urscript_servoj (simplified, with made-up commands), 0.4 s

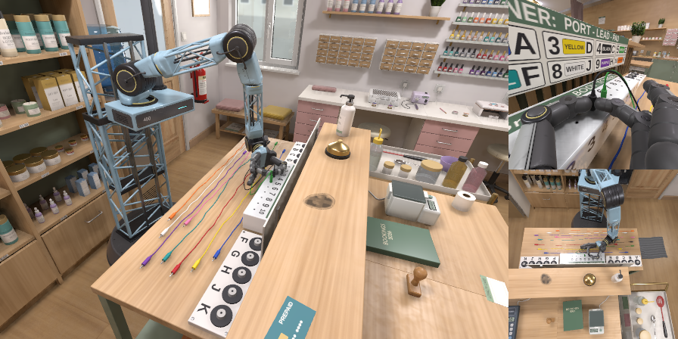R joints -21 65 11 113 -115 97 -97, 731 107 92, 77 -63 -3, -63 -77 0, 3, tips 0 -15 158, 30 94 176, 0 12 161, -30 103 173. Torso joints 591. Camera 1168 -727 682, -46 72 -52, 83 56 4
servoj([-0.3728, 1.1409, 0.1998, 1.9638, -2.0088, 1.6896, -1.6866])
rq_move(250)
set_thumb([0.000, -0.015, 0.158])
set_index([0.030, 0.094, 0.176])
set_middle([0.000, 0.012, 0.161])
set_ring([-0.030, 0.103, 0.173])
set_torso([0.591])

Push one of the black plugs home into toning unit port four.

servoj([-0.3689, 1.1208, 0.1954, 1.9737, -2.0121, 1.6755, -1.6966])
rq_move(245)
set_thumb([0.000, -0.016, 0.158])
set_index([0.030, 0.095, 0.176])
set_middle([0.000, 0.013, 0.161])
set_ring([-0.030, 0.104, 0.173])
